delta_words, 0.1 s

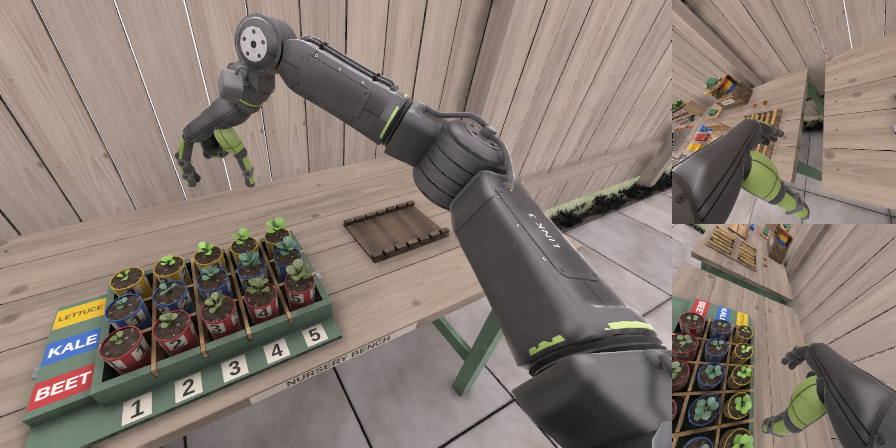R -195 251 448, 0 100 -1, -100 0 9, 83, tips 15 -2 124, 23 95 125, 6 96 125, -10 40 66, -22 39 60. L -555 246 21, 0 100 1, 86 0 -50, 96, tips 15 12 123, 21 -106 124, 4 -106 125, -13 -107 122, -28 -104 102. Base. Head -25 38. Camera 1283, 0 61 79, 100 0 0

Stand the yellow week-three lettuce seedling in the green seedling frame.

R right 1 down 1 away 2 tipaway 0 close 1t500500500i500500500m500500500r500500500l501500500 L right 0 B500500500
